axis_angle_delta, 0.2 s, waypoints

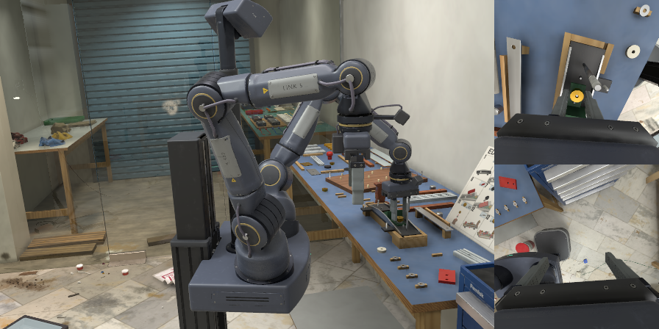R 289 -369 1213, 0 0 -100, 0 -100 0, 110. L 471 236 929, 0 0 -100, -92 -39 0, 31. Base. Camera 228 -1295 1499, -16 96 -24, 99 15 -6

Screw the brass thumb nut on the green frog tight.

right position: 0.0 0.0 0.0
left position: 0.0 0.0 0.0; rotation: 0.00 0.00 1.00 27.0; gripper: 2.2
base: 0.0 0.0 0.0
